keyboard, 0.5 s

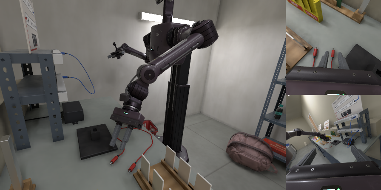R -225 68 1264, -2 7 -100, -95 32 4, 110. L -72 319 425, -29 76 -58, -90 0 44, 29. Base. Camera 374, 1 31 95, 100 -4 0

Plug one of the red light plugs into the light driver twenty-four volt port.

L> a5 f34 s11
